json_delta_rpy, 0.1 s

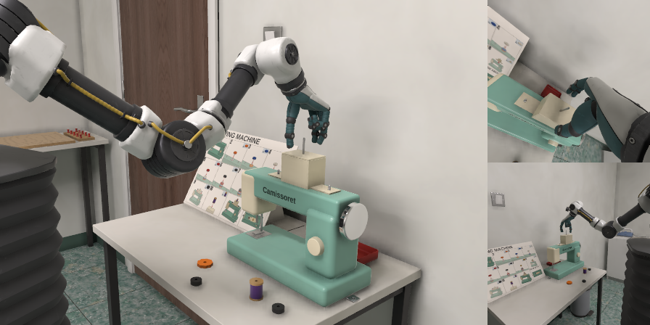R 581 -452 340, -1 0 -100, 93 -36 -1, 75, tips 15 2 124, 23 91 125, 7 92 126, -10 40 66, -22 39 59. Base. Camera -429 -879 559, 84 49 -24, 51 -86 1

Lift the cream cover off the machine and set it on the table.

{"arm": {"position": {"x": -0.1, "y": 0.3, "z": -12.4}}}
